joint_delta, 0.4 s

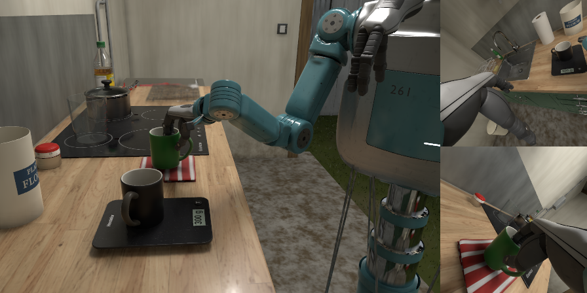R joints 28 6 8 99 -61 -106 61, 431 -484 95, -5 -38 -92, -13 -91 39, 21, tips 15 29 124, 22 65 125, 5 66 125. L joints 101 5 -69 108 64 -114 91, 409 -33 308, 0 0 -100, -100 0 0, 96, tips 15 12 123, 21 -106 124, 4 -106 125. Torso joints 377. Camera 1006 144 409, -72 -59 -36, -64 77 1

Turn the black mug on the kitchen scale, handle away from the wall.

R513503498512494488477521t500489500i500511500m500509501
